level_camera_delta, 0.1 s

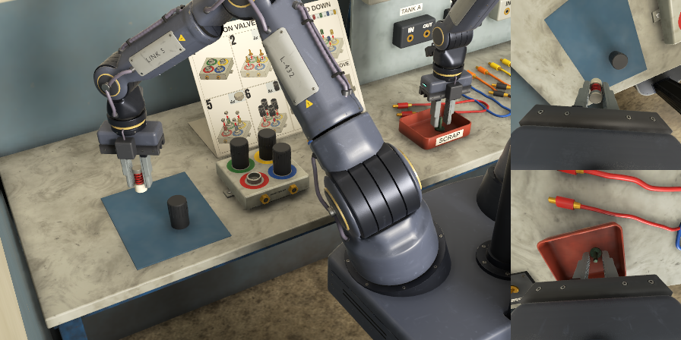R 405 829 1364, -1 100 0, 95 1 32, 24. L -262 720 1015, 0 100 0, 99 0 -13, 23. Base. Camera 860, -3 57 82, 100 5 0

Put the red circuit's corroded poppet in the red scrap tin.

R498469499500496500500 L500500500500500500478
